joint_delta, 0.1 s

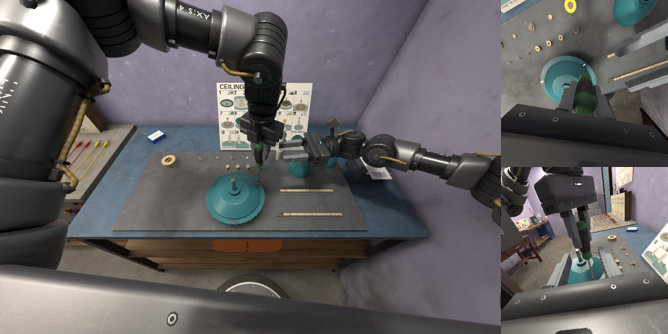R joints 78 43 -99 98 0 45 -109, 509 -62 217, -18 98 -6, 98 19 0, 50. L joints 121 1 -112 96 -65 29 -24, 492 15 219, 0 0 -100, -49 -87 0, 29. Torso joints 696. Base. Head 6 50. Camera 127 7 588, 64 6 -77, 10 -100 0

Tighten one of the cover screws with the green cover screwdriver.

L472505545491445479805471 B500500500
